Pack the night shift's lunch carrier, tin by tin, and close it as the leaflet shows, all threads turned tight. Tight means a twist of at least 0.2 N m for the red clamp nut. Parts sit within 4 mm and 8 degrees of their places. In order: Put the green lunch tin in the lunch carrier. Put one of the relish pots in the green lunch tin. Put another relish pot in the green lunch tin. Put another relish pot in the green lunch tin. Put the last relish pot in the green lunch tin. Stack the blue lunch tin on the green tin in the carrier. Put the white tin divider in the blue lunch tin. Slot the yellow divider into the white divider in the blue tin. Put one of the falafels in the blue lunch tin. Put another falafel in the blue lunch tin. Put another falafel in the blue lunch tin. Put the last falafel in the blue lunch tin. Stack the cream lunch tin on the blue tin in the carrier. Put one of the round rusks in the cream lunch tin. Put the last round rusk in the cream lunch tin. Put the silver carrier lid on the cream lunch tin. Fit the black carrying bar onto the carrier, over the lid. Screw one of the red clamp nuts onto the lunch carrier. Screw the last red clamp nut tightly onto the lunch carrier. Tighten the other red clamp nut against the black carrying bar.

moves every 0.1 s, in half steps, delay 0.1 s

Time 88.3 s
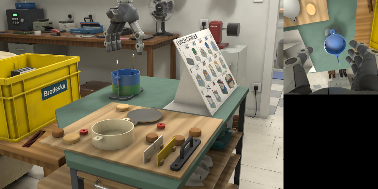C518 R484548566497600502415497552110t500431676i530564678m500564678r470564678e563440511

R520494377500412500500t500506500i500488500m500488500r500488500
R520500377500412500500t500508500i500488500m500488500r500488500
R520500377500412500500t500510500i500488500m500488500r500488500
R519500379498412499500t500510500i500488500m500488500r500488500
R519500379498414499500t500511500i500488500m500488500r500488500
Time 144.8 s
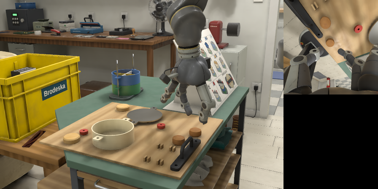C518 R536583466514599510453497588046t500464676i530625657m500533678r470625657e568426466

R498538499
R498546499
R500538500
R500526500
R500512500
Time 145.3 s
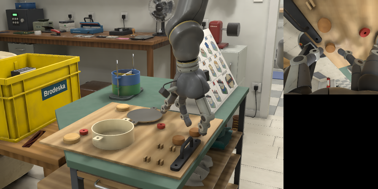C518 R536593466515598511453497588046t500464676i530625657m500533678r470625657e560433464

hold
hold
Rt500504500m500495500
Rt500512500m500489500
Rt500503500i500499501m500495499r500498502
Rt500502500i500500499m500497500r500500499
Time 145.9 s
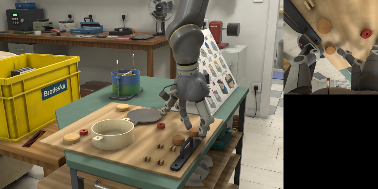C518 R536594466514598511453497588034t500470676i530625657m500527678r470625657e560433464

Rt500501500m500498500
Rt500504499i500499501m500494499r500498502
Ri500498501r500496504
Rt500504499i500498501
Ri500497502r500493506
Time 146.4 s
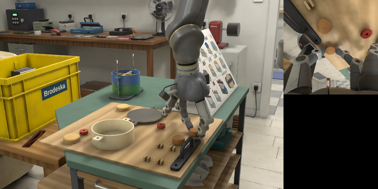C518 R536594466514598511453497588031t500471676i530620661m500525678r470622660e560433464

Ri500493505
Rr500496503
Ri500493505r500498501
hold
Rr500497502
